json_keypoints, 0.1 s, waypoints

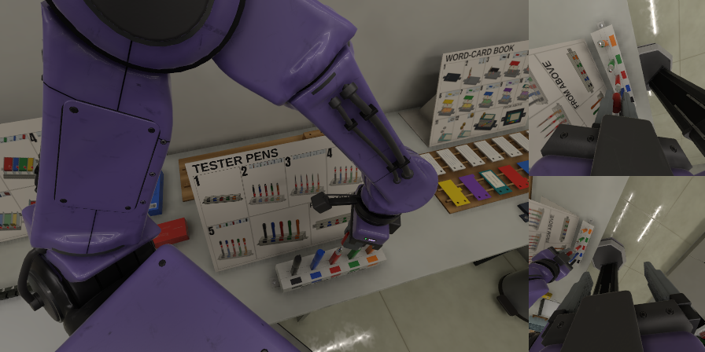R 380 -188 416, 0 0 -100, 0 -100 0, 94. L 374 17 186, 0 0 -100, -93 -37 0, 18. Base. Head 36 54. Camera 109 43 672, 48 35 -81, 59 -81 0
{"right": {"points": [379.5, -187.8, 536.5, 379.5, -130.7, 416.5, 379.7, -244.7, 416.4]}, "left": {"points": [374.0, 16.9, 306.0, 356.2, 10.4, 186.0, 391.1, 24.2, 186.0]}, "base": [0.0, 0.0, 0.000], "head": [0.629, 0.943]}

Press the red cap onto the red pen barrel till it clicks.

{"right": {"points": [380.0, -187.5, 536.4, 380.0, -130.4, 416.5, 380.2, -244.4, 416.3]}, "left": {"points": [371.0, 15.9, 299.0, 361.2, 12.3, 179.0, 379.9, 19.7, 179.0]}, "base": [0.0, -0.1, 0.000], "head": [0.626, 0.941]}
